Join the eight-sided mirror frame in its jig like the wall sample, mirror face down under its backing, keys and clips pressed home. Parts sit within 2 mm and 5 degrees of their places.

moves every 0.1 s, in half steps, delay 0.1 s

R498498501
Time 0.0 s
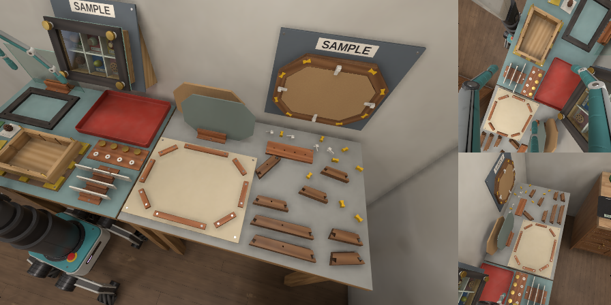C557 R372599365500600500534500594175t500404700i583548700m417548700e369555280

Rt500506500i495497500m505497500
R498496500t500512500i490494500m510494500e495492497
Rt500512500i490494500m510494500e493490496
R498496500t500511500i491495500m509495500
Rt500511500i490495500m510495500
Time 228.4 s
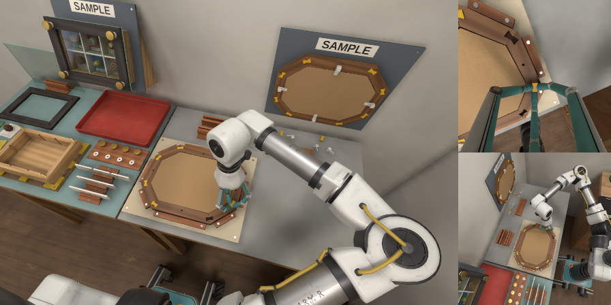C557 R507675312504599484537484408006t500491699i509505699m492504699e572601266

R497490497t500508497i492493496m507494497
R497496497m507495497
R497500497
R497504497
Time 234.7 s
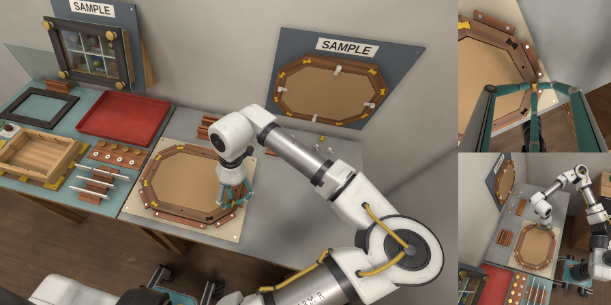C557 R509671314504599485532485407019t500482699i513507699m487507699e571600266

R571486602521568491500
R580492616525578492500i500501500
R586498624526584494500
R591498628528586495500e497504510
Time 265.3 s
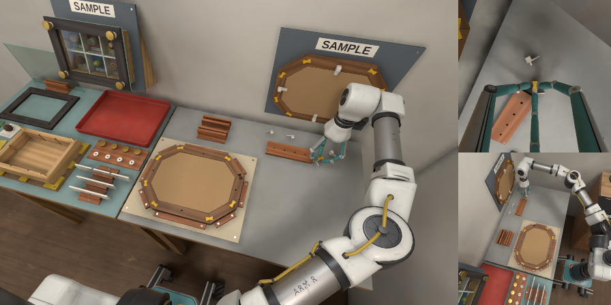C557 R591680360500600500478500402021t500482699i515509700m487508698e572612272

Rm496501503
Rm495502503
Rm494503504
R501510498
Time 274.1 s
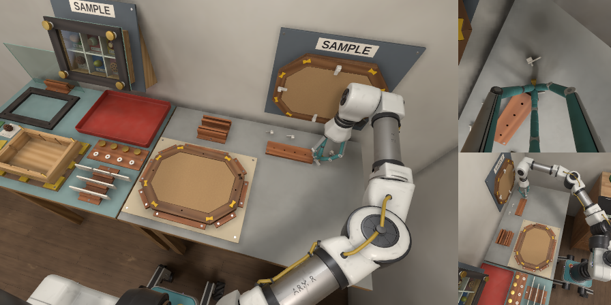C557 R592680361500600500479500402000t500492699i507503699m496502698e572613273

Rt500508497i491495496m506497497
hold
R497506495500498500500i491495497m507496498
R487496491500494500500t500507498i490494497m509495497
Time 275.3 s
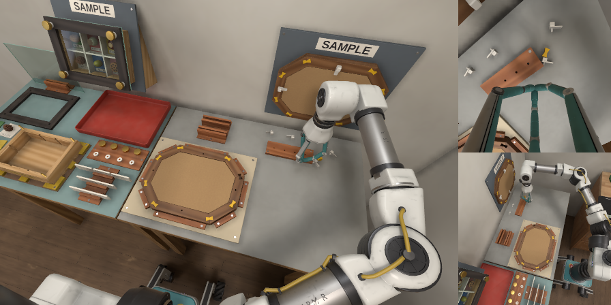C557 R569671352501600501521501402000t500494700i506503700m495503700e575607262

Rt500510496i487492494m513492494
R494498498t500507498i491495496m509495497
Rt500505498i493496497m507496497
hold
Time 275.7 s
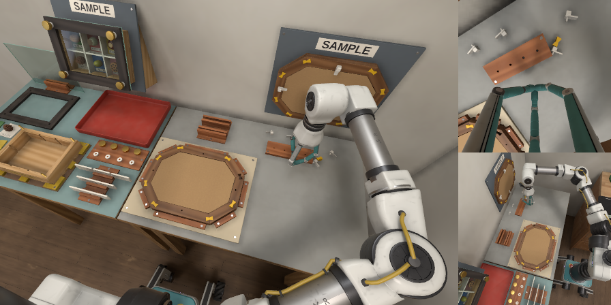C557 R563670350500600500532500405000t500495700i505503700m496503700e576607261

R504498501500496500500t500503498i495497497m505497497
R516498506501490498500t500498499i501501498m499501499
R541498514501478498500t500493500i506504499m493504500
R566498525501466498500t500492500i507504500m492504500
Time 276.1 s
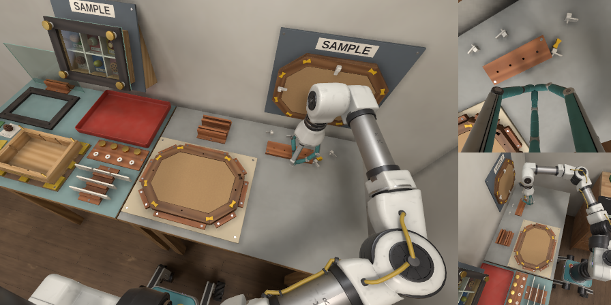C557 R565670350500600501535500406001t500493699i506503699m495503699e576607261

R594498535504450498500
R614498542504440498500
R617508542505440497500
R604520536504446495500
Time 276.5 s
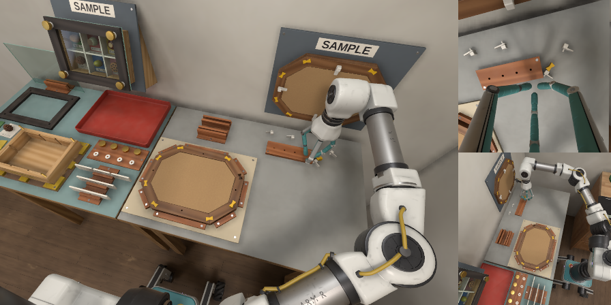C557 R580670356500600502558502418016t500486699i512507699m487507699e575609265

R574528527504458495500
R547528516503472497500
R525522508
hold
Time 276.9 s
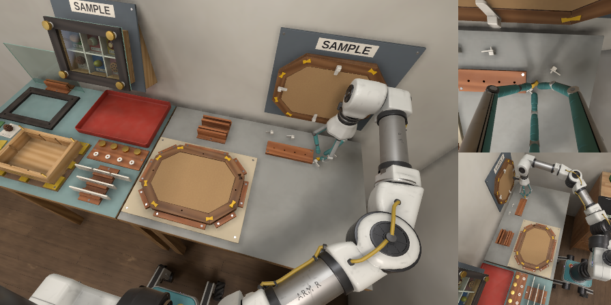C557 R592675361501600504574502433016t500486699i512507699m487507699e573611270

hold
hold
hold
R496510499500498500500t500497500i503502500m498502500
R496522499
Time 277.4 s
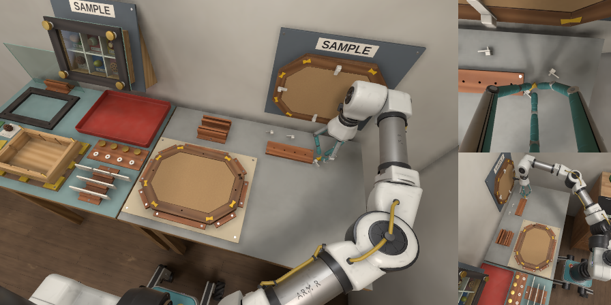C557 R593676361501600504575502434016t500486699i512507699m487507699e573612270

R496530499
R497528500
R496518499
hold
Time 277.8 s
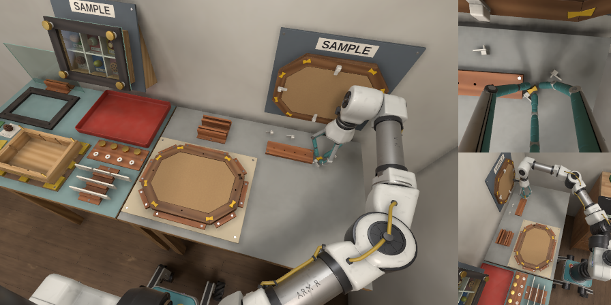C557 R593681361501600504576502435022t500483699i515509699m485509699e574614270

R497502497501500498500
hold
hold
hold
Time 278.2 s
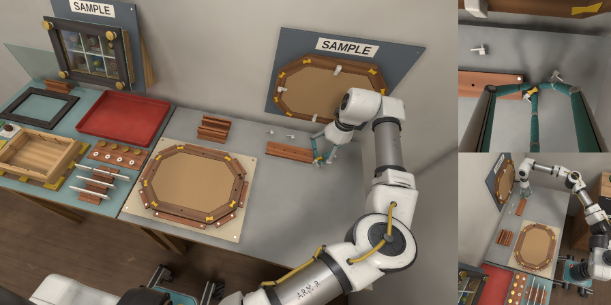C557 R593682361501600504576502435022t500483699i515509699m485509699e574615270

Rt500502500i498499500m502498500
Rt500504500i496497500m504497500
Rt500504500
Rt500504500i496497500m504498500
Rt500504500i496498500m504498500
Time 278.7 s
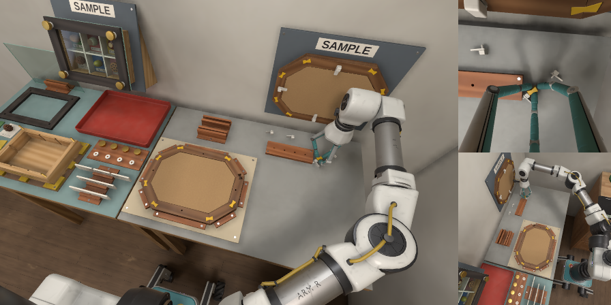C557 R593682361501600504576502435013t500487699i512506699m489506699e574615270

Rt500504500i496498500m504498500
Rt500504500i495498500m504498500
Rt500502499i496498498m504498498
Rt500506497i491495495m509494495
Rt500511495i486492493m515491493
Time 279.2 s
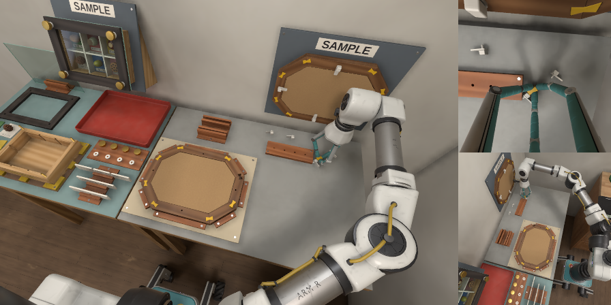C557 R593682361501600504576502435008t500490700i509505700m491505700e574615270

Ri486492494
hold
R497494497
R496482499
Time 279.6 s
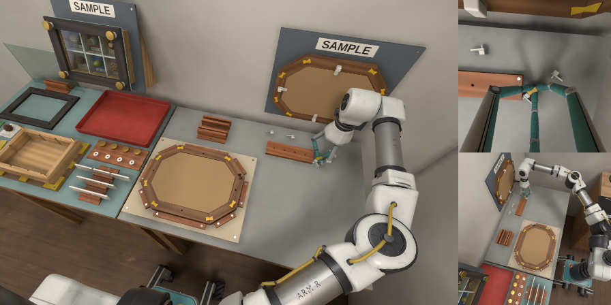C557 R593682361501600504576502435006t500491698i508504699m492505699e574615270

R491464498500496500500
R474444491500488500500e494474500
R449432483498474499500e496468489
R413442470498454499500
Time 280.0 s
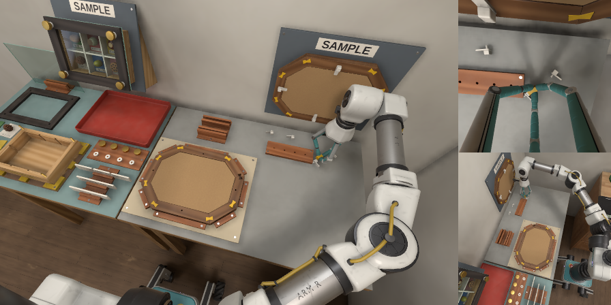C557 R592678361501600504577502437006t500491698i508504699m492505699e574613269

R379460460498436499500
R354480452497422500500
R338490446497414500500
R330496444497410500500
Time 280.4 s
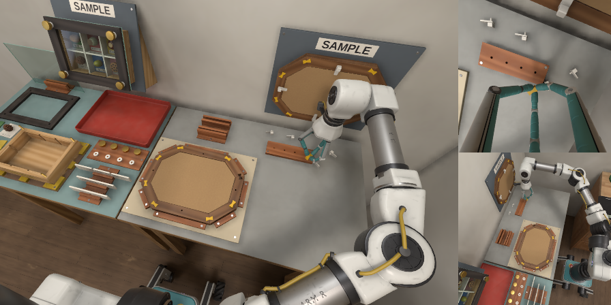C557 R576671356501600504593501462006t500491698i508504699m492505699e575609264

R328496443499408502500e506500487
R327498441499408502500e501494496
R328498443497408503500
R338500446497414503500
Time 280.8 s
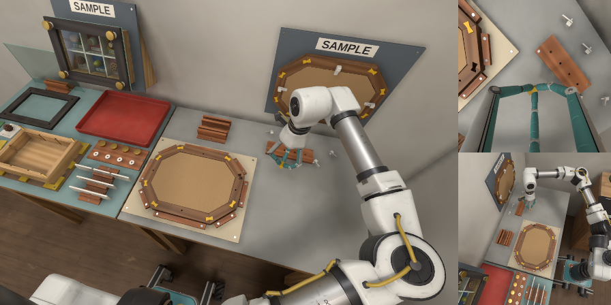C557 R549671348500600504599500511006t500491698i508504699m492505699e577609261

R354498452497422503500
R388498462499440502500
R421498472499458502500
R455498482499476502500
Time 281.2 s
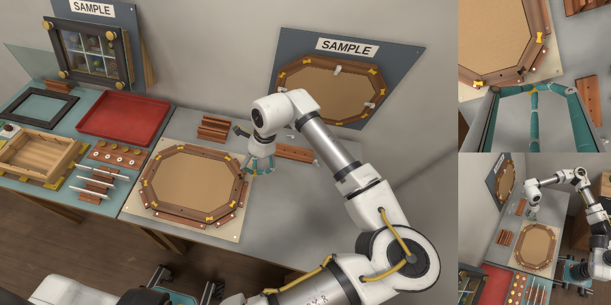C557 R525671340498600502585500553006t500491698i508504699m492505699e575607264

hold
hold
hold
hold
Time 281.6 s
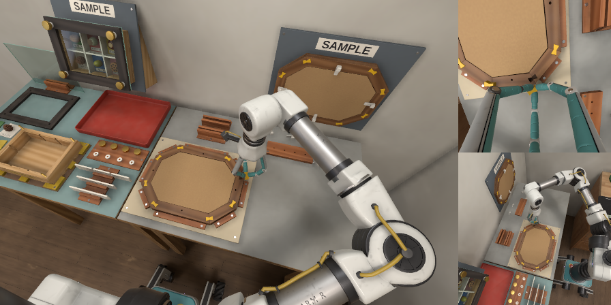C557 R520671338497600501579501561006t500491698i508504699m492505699e574607266

R478504507
R461508514e486494525
R461512514
R474512509
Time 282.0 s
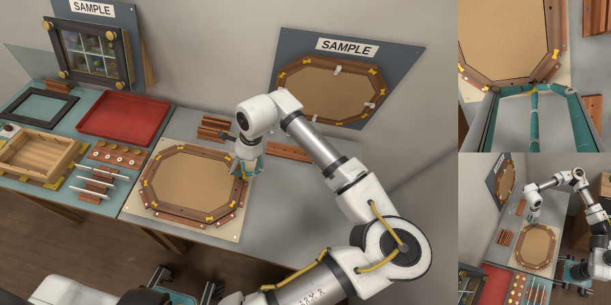C557 R517672340497600501579502561006t500491698i508504699m492505699e573607268

R487508502
R496508499
R498506499m514490494
R498508499
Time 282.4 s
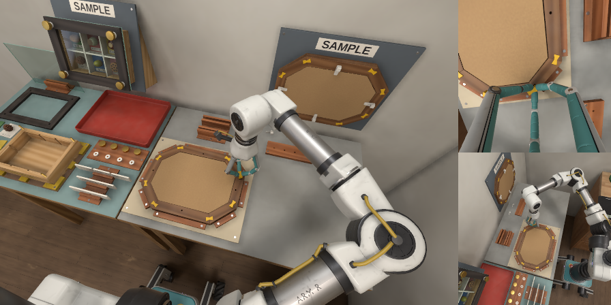C557 R515674340497600501579501561006t500491698i508504699m492505699e572606270

R498508499
R497510497t500508498i489494496m512492495
Rt500506498i492495497m509493496
hold
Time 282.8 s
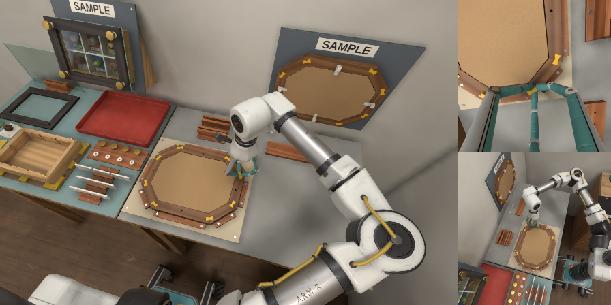C557 R515675340497600501579501561006t500491699i508504699m492504699e572607270

Rt500507498i490494496m511492495
Rt500509497i488493495m512492494
Rt500510497i487492495m514491494
hold
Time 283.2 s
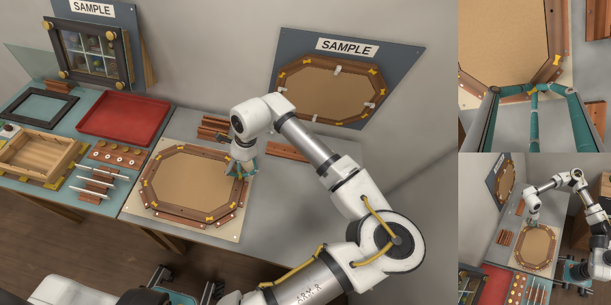C557 R515675340497600501579501561006t500490698i508504699m492504699e572607270

hold
hold
hold
hold
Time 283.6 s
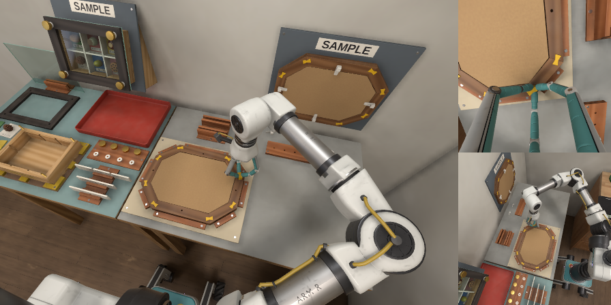C557 R515675340497600501579502561006t500490699i508504699m492504699e572607270

hold
hold
hold
R497496500
R497494500
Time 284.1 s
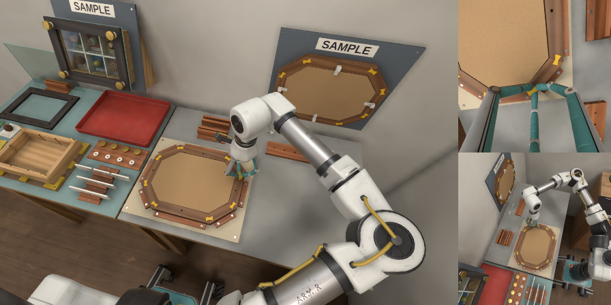C557 R515675340497600501579502561006t500490698i508504699m492504699e572607270

R496494499
R494496498t500508497i489494495m511492495
R497498497t500507498i491496497m509493497
R500498497
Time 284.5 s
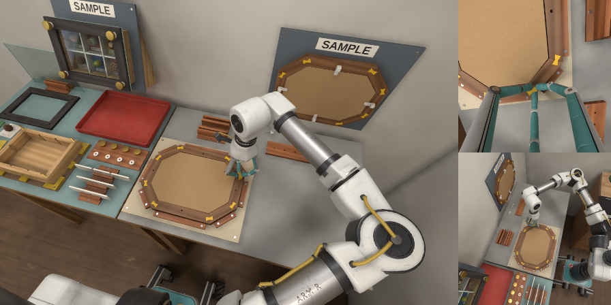C557 R515675340497600501579502561006t500490699i508504699m492504699e572607270

R501498498m509493496
R503500500i491495496
R500500503
R496500502
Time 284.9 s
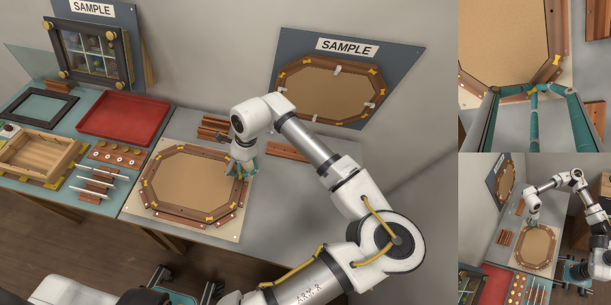C557 R515675340497600501579501561006t500490699i508504699m492504699e572607270

hold
R493500496
R495500496i492494496m511494495
R497502497t500509497i490493496m512493495
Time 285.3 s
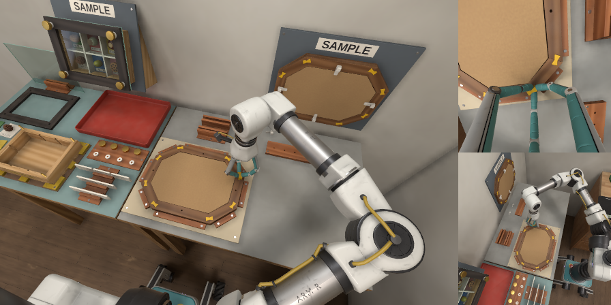C557 R515675341497600501579502561006t500490699i507504699m491504699e572607270

Rt500510497i488492495m513491495
R498502499t500510496i487492494m513491494
hold
hold
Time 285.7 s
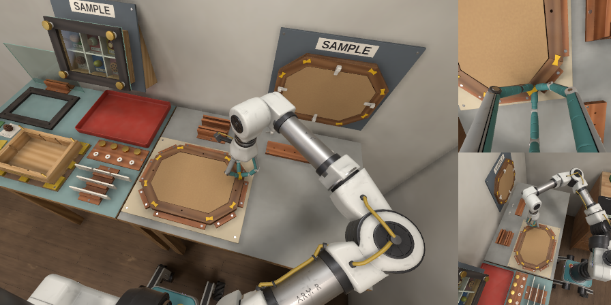C557 R515675340497600501579501561006t500490699i508504699m492504699e572607270

R498496499
R498492499
R497494497
R494496498t500508498i489494496m511492496
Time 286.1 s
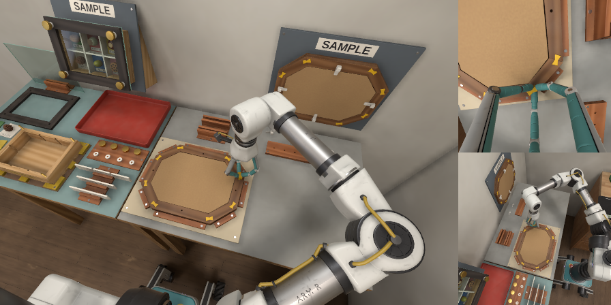C557 R515675340497600501579502561006t500490698i508504699m492504699e572607270

R495498496t500506499i492495497m509493497
R500498497
Rt500507498
R503500500
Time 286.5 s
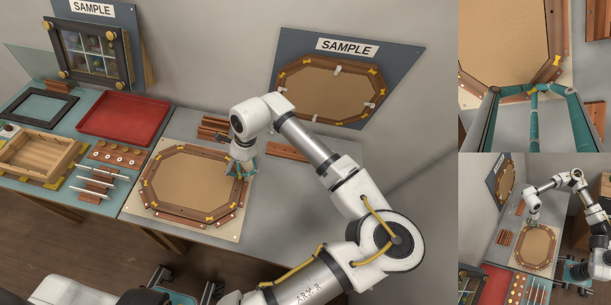C557 R515675340497600501579501561006t500490699i508504699m492504699e572607270

R500500503
R497500503
R494500500
R493500496
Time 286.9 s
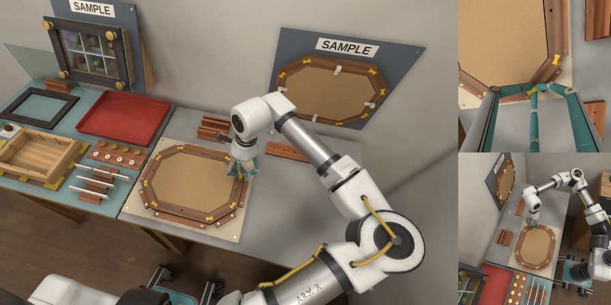C557 R515675341497600501579502561006t500490699i508504699m492504699e572607270

R495502496
R497502497t500509497i489494496m511492495
R498502499t500510496i488493495m513491494
Ri487492494
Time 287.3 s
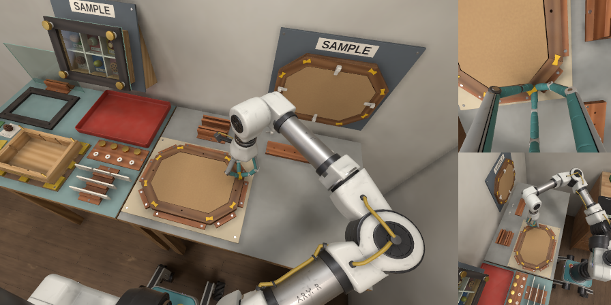C557 R515675340497600501579501561006t500490699i508504699m492504699e572607270

hold
Rm513490494
hold
hold
R498494499
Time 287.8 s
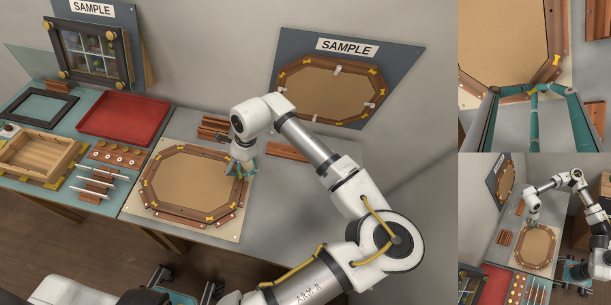C557 R515675341497600501579501561005t500490698i508504699m492504699e572608270

R497486497
R497484497
R497484497t500507498i492496497m509493496
R498488499
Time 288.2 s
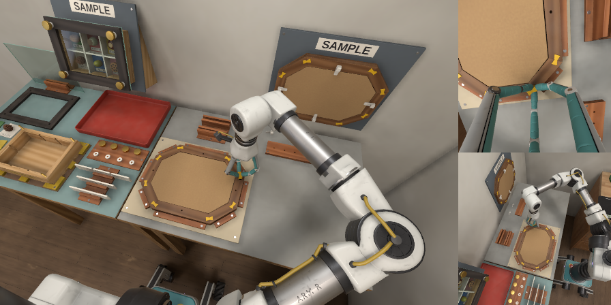C557 R515674340497600501579502561006t500490698i508504699m492504699e572607270

R498492499
hold
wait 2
R497500500501502498500
R499504502501504498500
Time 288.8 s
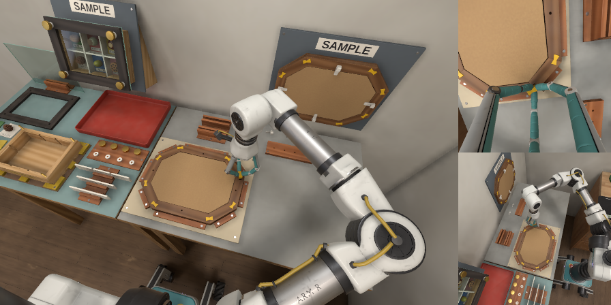C557 R515673340497600501579501561006t500490699i508504699m492504699e572607270

R497508500
R498510499
R498510499
R498508499
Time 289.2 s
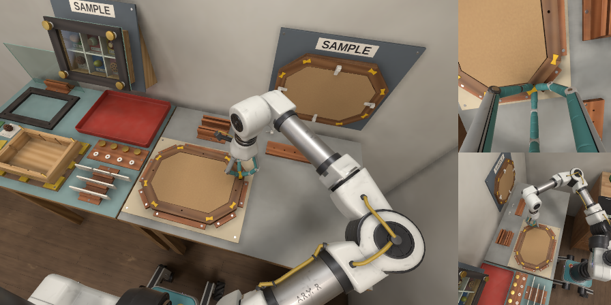C557 R515674341498600502580501560006t500490699i508504699m492504699e572607270

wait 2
R498498499t500510497i489494495m512491494
R496496499t500511497i488493495m513490494
hold
R494498498t500509497i490494496m511492495
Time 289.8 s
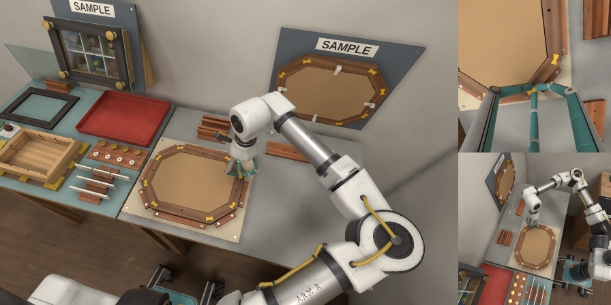C557 R515675341498600502580501560006t500490699i508503699m492504699e572608270

R495498496t500507497i493496497m509493495
R498498496
R501498498m510493496
R504498501e502498494
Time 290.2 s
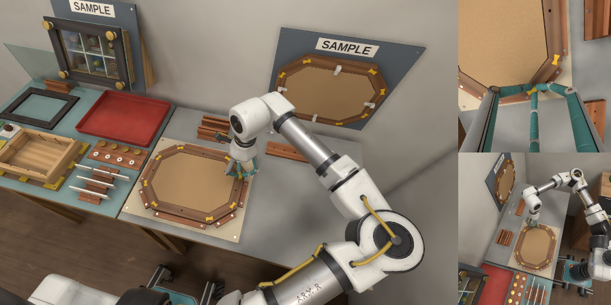C557 R515675340498600502580501560006t500490699i508504699m492504699e572608270

R500500503
R496500502
R493500499
R491500498
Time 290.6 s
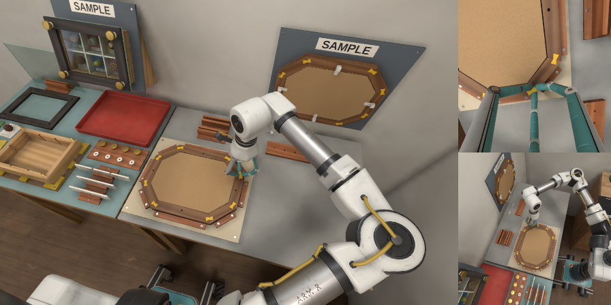C557 R515675341498600502580501560006t500490699i508504699m492504699e572607270

R494500498
R497500497
hold
R498500499t499508498i491495497m511492495
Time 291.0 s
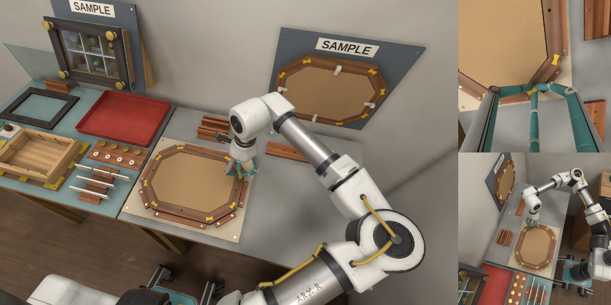C557 R515676341498600502580501560006t500490698i508504699m492504699e572607270

Rt499510497i490494496m513491494
Ri488493495m514490493
Rt499511496
hold
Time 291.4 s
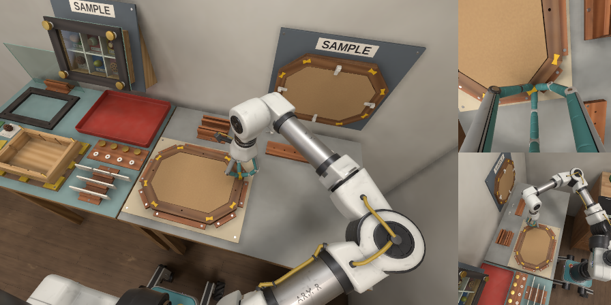C557 R515676341498600502580501560006t500490699i508504699m492504699e572607270

Rt500508498i491495497m510493496
Rt500503499i497498499m503497499
Rt500499500i501500500m499500500
Rt500499500i501501500m499501500
Rt500498500i502501500m498501500
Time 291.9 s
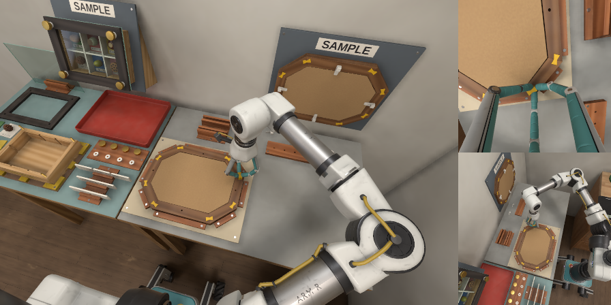C557 R515676341498600502580501560007t500489699i508504699m492504699e572607270

Rt500498500i502501500m498501500
Rt500496500i503502500m497502500
Ri503502500m497502500
Rt500497500i503502500m497502501
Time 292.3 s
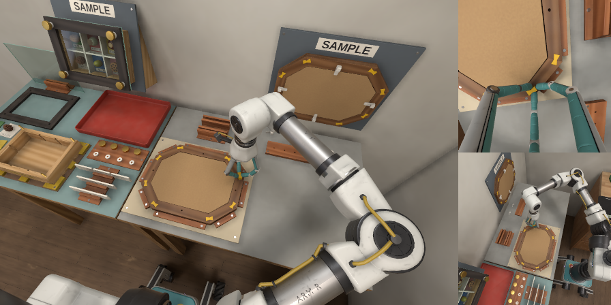C557 R515676341498600502580501560012t500486699i510505699m490505698e572607270

Ri503502500m497502501
R498496499i501501500
R498486499t500501500i499500500
R498474499
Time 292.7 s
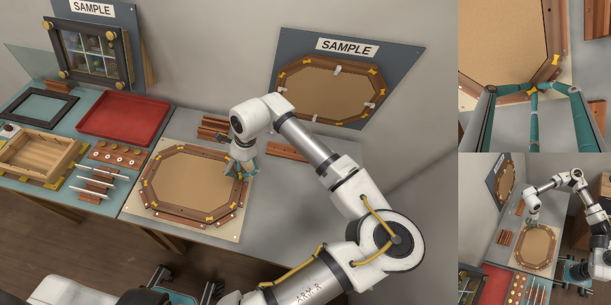C557 R515676341498600502580501560017t500484699i514507699m488506698e572607270

R498460499i501500500
R497452497i501501500
R497462497t500499500
hold
